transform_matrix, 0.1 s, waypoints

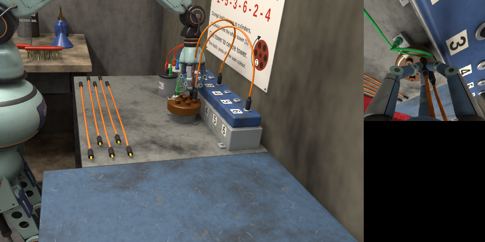R 620 -61 114, 4 -16 -99, 49 -86 16, 9, tips 0 -12 146, 10 7 145, -11 7 146. Base. Camera 192 -1217 552, 30 86 -42, 95 -29 8
matrix: 0.873 0.485 0.040 0.620 0.485 -0.859 -0.162 -0.061 -0.044 0.161 -0.986 0.114; gripper: 0.009; thumb: 0.000 -0.012 0.146; index: 0.010 0.007 0.145; middle: -0.011 0.007 0.146
base: 0.000 0.000 0.000

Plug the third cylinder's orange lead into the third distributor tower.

matrix: 0.873 0.486 0.040 0.620 0.486 -0.860 -0.156 -0.061 -0.041 0.156 -0.987 0.106; gripper: 0.011; thumb: 0.000 0.008 0.134; index: -0.013 -0.007 0.128; middle: 0.014 -0.009 0.128
